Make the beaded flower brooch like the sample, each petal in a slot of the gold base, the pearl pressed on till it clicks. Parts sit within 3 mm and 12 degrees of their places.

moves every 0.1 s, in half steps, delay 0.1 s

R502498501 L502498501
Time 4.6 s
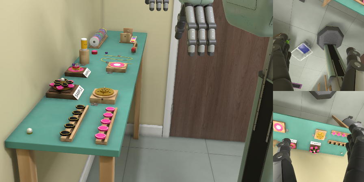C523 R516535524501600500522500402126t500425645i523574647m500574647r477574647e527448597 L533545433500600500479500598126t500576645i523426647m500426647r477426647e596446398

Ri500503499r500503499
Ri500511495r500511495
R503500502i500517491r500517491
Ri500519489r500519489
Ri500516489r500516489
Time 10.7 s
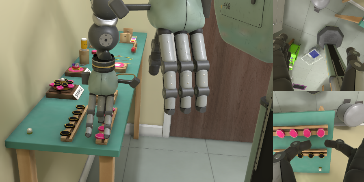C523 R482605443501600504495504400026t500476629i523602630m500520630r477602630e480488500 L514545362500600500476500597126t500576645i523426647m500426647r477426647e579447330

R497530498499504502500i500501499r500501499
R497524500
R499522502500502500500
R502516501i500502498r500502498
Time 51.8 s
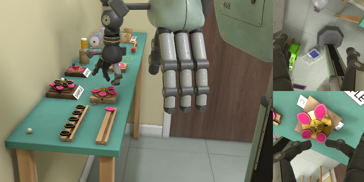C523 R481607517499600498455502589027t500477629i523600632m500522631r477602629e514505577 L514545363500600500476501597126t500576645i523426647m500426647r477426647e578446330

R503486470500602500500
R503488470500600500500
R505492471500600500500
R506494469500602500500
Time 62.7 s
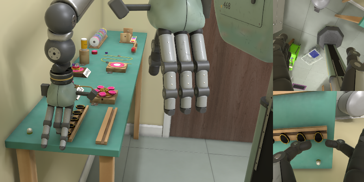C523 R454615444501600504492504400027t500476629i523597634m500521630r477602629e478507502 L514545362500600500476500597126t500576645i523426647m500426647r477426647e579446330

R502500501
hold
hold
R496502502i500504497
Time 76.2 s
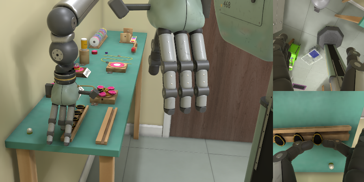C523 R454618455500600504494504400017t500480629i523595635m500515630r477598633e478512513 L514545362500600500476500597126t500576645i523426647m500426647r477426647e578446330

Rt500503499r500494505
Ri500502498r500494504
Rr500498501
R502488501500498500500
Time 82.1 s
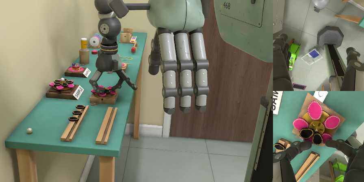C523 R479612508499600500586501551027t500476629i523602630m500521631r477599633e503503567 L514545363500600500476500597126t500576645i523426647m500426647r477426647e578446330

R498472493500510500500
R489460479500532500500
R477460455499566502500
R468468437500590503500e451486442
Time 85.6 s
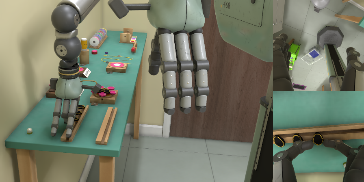C523 R454618466501600504490504401018t500481629i523602629m500517631r477598633e479511523 L514545363500600500476500597126t500576645i523426647m500426647r477426647e579446330

Rt500499499m500498499
Rt500501498i500495504m500496497r500502498
Ri500494505r500499500
Rt500503498i500494505m500495498r500498501
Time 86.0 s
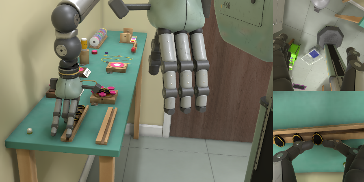C523 R454618466501600504490504401017t500480629i523600631m500515630r477597634e479511523 L514545363500600500476500597126t500576645i523426647m500426647r477426647e578446330

Rt500503499i500494505m500497500
Ri500494505m500497499
hold
R503500502t500503499m500496498r500504497
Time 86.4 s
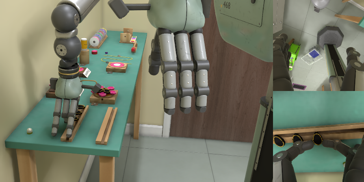C523 R454618465501600503490503401016t500481629i523598633m500515631r477591638e479511523 L514545363500600500476500597126t500576645i523426647m500426647r477426647e578446330

R505490504502496501500i500496503m500495498r500504497
R505470506502492501500r500503498
R511454516500472500500i500496503
R519446535500438500500i500497502m500497499
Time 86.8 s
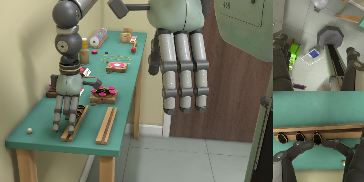C523 R455614466500600503495503400016t500481629i523594636m500515631r477592638e480510524 L514545363500600500476500597126t500576645i523426647m500426647r477426647e578446330

R528454549500410500500r500502498e515452549
R531464554500398500500e519456555
R530474556500396500500i500499500e523468558
R529482555498398499500i500499501m500495498e526474558
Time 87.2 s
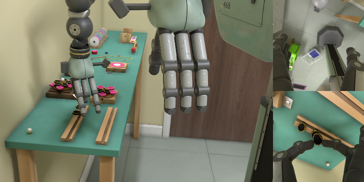C523 R461605476498600502558503418016t500481629i523592638m500515631r477591638e483501535 L514544363500600500476500597126t500576645i523426647m500426647r477426647e579446330

R531488554501396498500t500503499i500497502r500504497
R530486553500396500500r500504497
R531492554498396499500t500503498i500499501
R531494554500398497500i500499501r500503498
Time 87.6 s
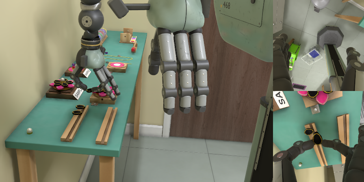C523 R467603488497600499598502482015t500481629i523589640m500514631r477591639e489496549 L514545363500600500476500597126t500576645i523426647m500426647r477426647e578446330

R531496554501396498500e535508552
R530498553501396498500i500502498e535510547
R530500553501396498500e534502541
R530500553500394497500i500501499e537512544
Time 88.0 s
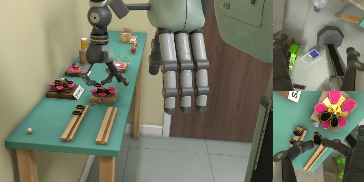C523 R473602500500600497583501556015t500482629i523590639m500514631r477594637e498497561 L514545363500600500476500597126t500576645i523426647m500426647r477426647e579447330

R531504552501398498500i500497502e535516540
R531508552501400498500e533514533
R527510546502408497500
R522512537501422498500
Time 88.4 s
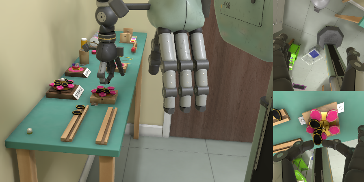C523 R479604511503600499522501598015t500482629i523588640m500514631r477594637e506499570 L514545363500600500476500597126t500576645i523426647m500426647r477426647e578446330

R518516526501444498500
R512524517503470500500
R505520506502486501500
Rt500502499i500501499m500496498
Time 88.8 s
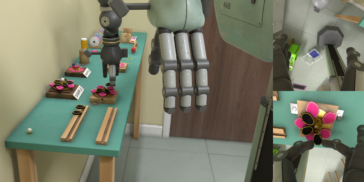C523 R482608516504600501486500599015t500482629i523587641m500514631r477594637e509501573 L514545363500600500476500597126t500576645i523426647m500426647r477426647e578446330

Ri500502499r500501499
Ri500502498
Ri500502498r500502499
R503500500
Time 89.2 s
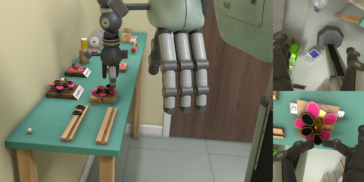C523 R482609516503600501485500599015t500482629i523589640m500514631r477592638e509502573 L514545363500600500476501597126t500576645i523426647m500426647r477426647e578446330

R503506500499502502500e504510505
R503508500e505518506
R503504500499502502500e503514502
R503502500i500501500r500499501e500506500
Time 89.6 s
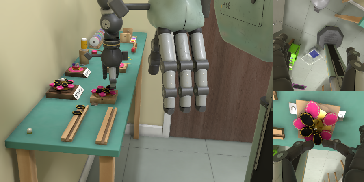C523 R482610516503600500486500599015t500482629i523590638m500514631r477595635e510504574 L514545363500600500476500597126t500576645i523426647m500426647r477426647e578446330

R501502498e498504499
R501504498
R500504500500500503500r500501499
R500504500500500507500
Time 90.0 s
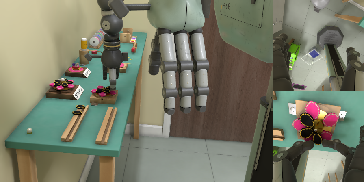C523 R482611516502600500487500599015t500482629i523591638m500514631r477595636e510505574 L514545363500600500476500597126t500576645i523426647m500426647r477426647e578447330

R504506501498500509500
R506504499498500506500
hold
hold
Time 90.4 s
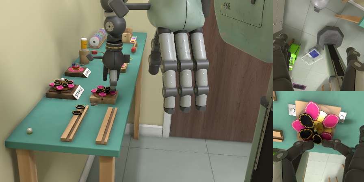C523 R482612516497600499487501599015t500482629i523591638m500514631r477593637e512506575 L514545363500600500476501597126t500576645i523426647m500426647r477426647e579447330

hold
R500496500
R500492500501500498500
R503488500506506489500
R504484498513510480500
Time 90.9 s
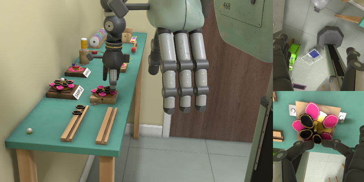C523 R482611516498600499487501599015t500482629i523591638m500514631r477593637e512505575 L514545363500600500476501597126t500576645i523426647m500426647r477426647e578447330

R502488497515512474500
R501492496512512474500
R501496498508508483500
hold
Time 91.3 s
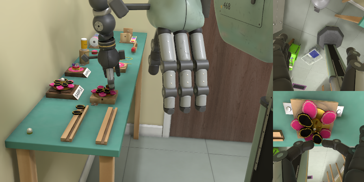C523 R483609516515599508494493600015t500482629i523591638m500514631r477593637e502503567 L514545363500600500476501597126t500576645i523426647m500426647r477426647e578447330

Ri500499500m500495497
R504498501i500499501r500502498
R503500500i500499501
R503504500499500502500t500503499i500499501
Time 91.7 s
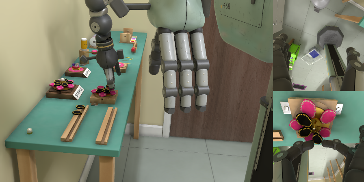C523 R483609516518598509495492600015t500481629i523590638m500514631r477593638e501503565 L514544363500600500476501597126t500576645i523426647m500426647r477426647e579447330

R503506500498502503500
R504504501r500504497
R504502501
R503502500r500504497
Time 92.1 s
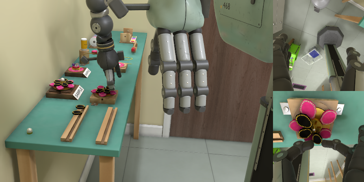C523 R483610516517598508496493600015t500481629i523590639m500514630r477590639e502504566 L514545363500600500476500597126t500576645i523426647m500426647r477426647e579447330

R501504498
R500504497
R498504499
R500504500
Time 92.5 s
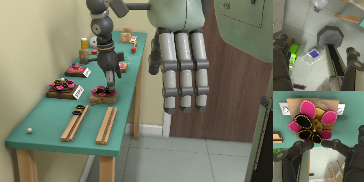C523 R483611516517598508496493600014t500481629i523590639m500514630r477591638e502504566 L514545363500600500476500597126t500576645i523426647m500426647r477426647e579447330

R502506501
hold
hold
hold
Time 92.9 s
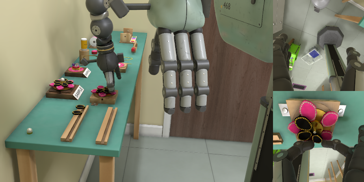C523 R483612516517598507496493600014t500482629i523590639m500513630r477591638e501505566 L514545363500600500476500597126t500576645i523426647m500426647r477426647e579447330

hold
Rt500501499m500498499r500501499
Rt500499500m500499500r500501500
Rm500501500
Rr500501499
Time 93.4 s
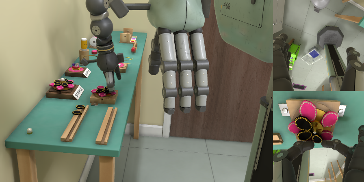C523 R483612516517598507496493600014t500482629i523590639m500513630r477590639e501505566 L514545363500600500476500597126t500576645i523426647m500426647r477426647e578447330

Rt500498500m500502500
Rm500502500
Rt500493501i500501499m500506500r500501499
R503500500t500493501i500507495m500506500r500506496
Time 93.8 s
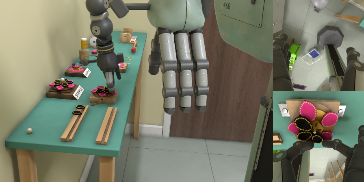C523 R483612516517598507496493600017t500481628i523590639m500515630r477591638e501505566 L514545363500600500476500597126t500576645i523426647m500426647r477426647e579447330

Rt500493501i500510493r500509493
Ri500510493r500508493
Rt500496500i500506495r500505496
Ri500503497m500501501
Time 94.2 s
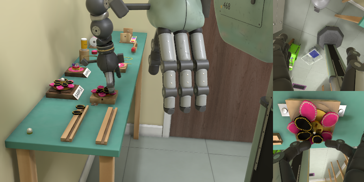C523 R483613516517598507496493600028t500475629i523599633m500521630r477597634e501505566 L514545363500600500476501597126t500576645i523426647m500426647r477426647e579447330

Rt500498501i500503497
Rt500500501i500504496r500504496
R500490497500504500500i500504496
R498472496500512500500t500501501r500503497
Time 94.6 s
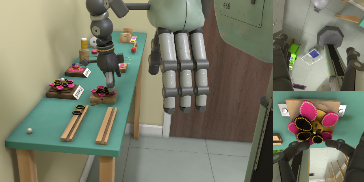C523 R483612516517598507496493600031t500473629i523599632m500522631r477600631e501505566 L514545363500600500476500597126t500576645i523426647m500426647r477426647e579447330

R493464487499534502500t500502500r500504496
R484464475498564503500t500503500r500504496e505486506
R478470466498586506500
R476480462500594507500
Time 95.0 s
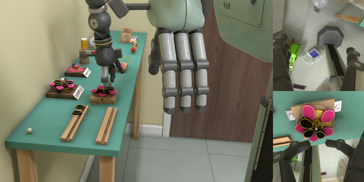C523 R481606513517598502523494597030t500474629i523599632m500522631r477600632e503503567 L514545363500600500476501597126t500576645i523426647m500426647r477426647e579446330

R476488459501598506500
R473490459501602506500t500501500
R473492459502602507500e490504490
R476494459502602507500e485498481
